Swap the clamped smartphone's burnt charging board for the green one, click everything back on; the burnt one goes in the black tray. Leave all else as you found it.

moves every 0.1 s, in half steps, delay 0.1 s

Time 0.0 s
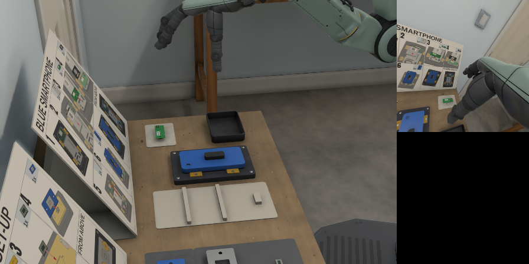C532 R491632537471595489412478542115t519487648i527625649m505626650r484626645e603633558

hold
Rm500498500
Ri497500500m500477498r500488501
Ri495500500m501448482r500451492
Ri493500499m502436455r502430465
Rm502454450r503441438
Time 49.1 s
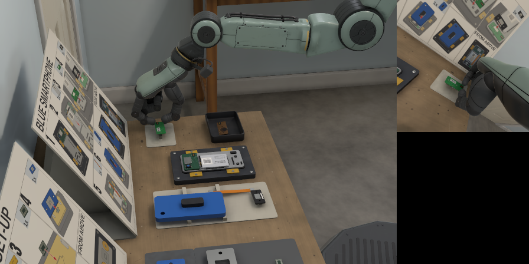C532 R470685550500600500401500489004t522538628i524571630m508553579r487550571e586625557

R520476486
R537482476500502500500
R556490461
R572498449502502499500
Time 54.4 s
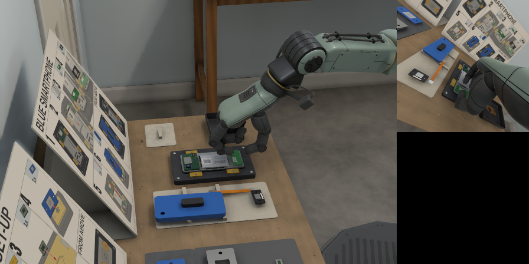C532 R518679505498600502400499492011t522535628i523579630m508552588r487549578e622634554

R525500408497496503500
R521502422496496501500
R516506445
R508510467497498500500
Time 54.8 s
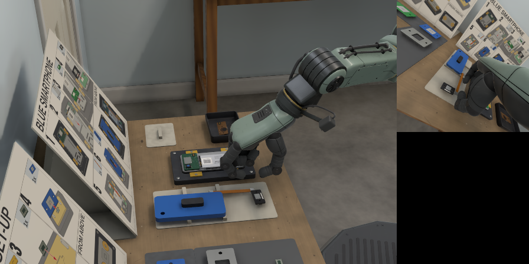C532 R523679485496600501401497489014t522533628i523579630m508553590r487549580e618633550

R506514485
R502510496
R500504500
hold
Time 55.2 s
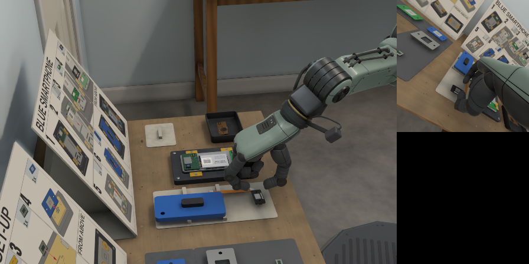C532 R524682481497600500401497488014t522533628i523579630m508553590r487549580e618633548

hold
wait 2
R501506502500496500500
R501510502500492500500
R501516502
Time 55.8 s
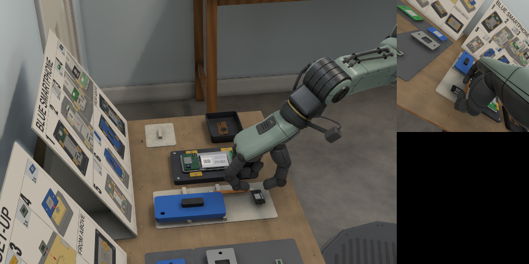C532 R524682481497600499401496487014t522533628i523579630m508553590r487549580e618633548

R500520500
R500518500
R500512500
R500506500
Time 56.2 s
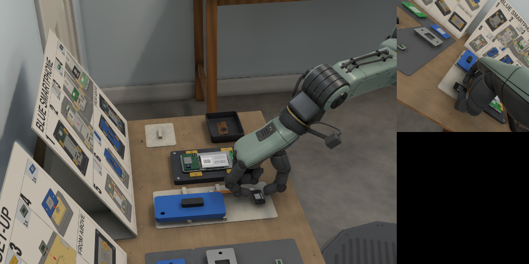C532 R524686481497600499401497485014t522533628i523579630m508553590r487549580e618633549

hold
hold
Rt500501500i500499500
Rt500505500i500496500
hold
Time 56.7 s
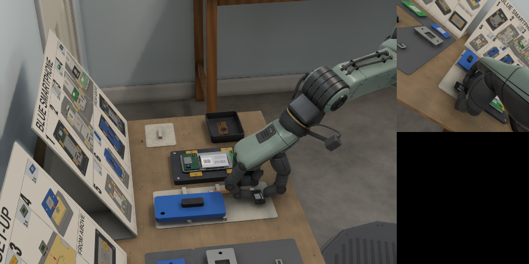C532 R524687481497600499401497485013t522534628i523579630m508553590r487549580e618633549

Ri500496500
Ri501496500
Rt500501500i501496500
Rt500502500i501496500
